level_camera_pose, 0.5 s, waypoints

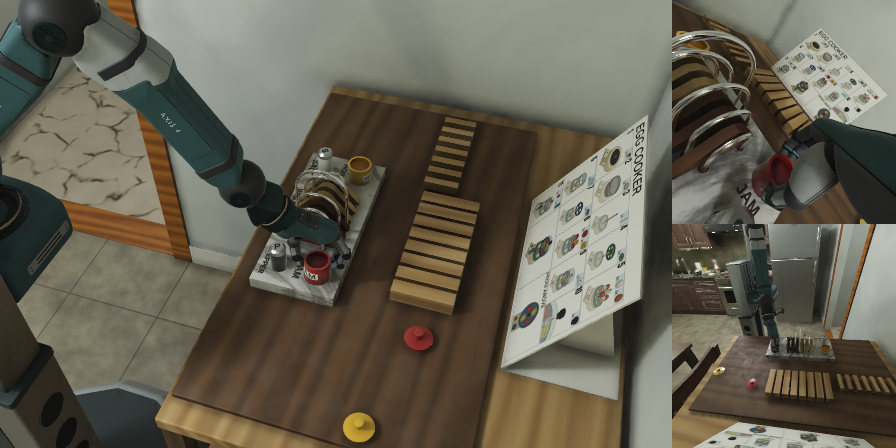R -35 992 829, 1 100 0, 100 -1 0, 42, tips 15 17 124, 21 74 125, 4 74 125. Base. Camera 1066, 0 73 68, 100 0 0
R491748457501600500600499500042t500500500i500500500m500500500 B500500500

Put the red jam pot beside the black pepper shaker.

R491749457501600500600499500028t501500500i500499500m500499500
